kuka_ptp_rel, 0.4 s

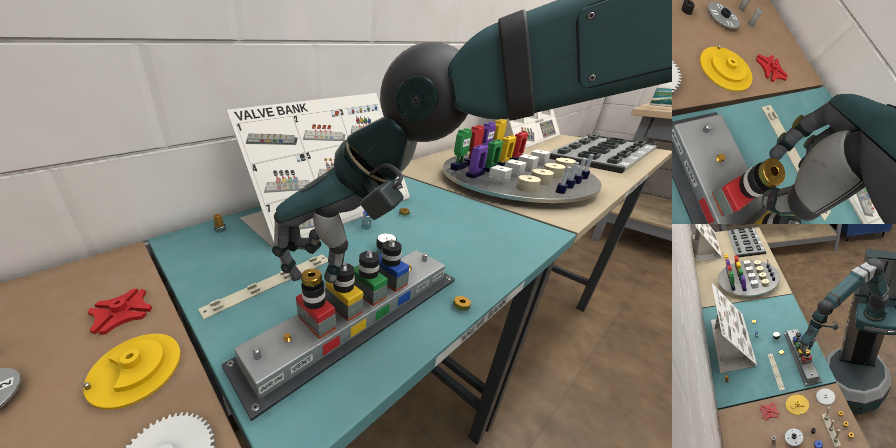R joints 38 23 85 35 -1, 567 -373 122, -1 -1 -100, 80 -60 0, 15, tips 8 25 124, 23 66 125, 7 45 70. Torso joints 472. Base. Camera 600 -55 360, -17 -86 -47, -98 21 -2

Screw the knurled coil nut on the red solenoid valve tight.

GRIP(0.3)
SET_thumb({thumb_x 3.3, thumb_y 12.0, thumb_z -0.7})
SET_index({index_x -1.9, index_y -11.3, index_z -1.6})
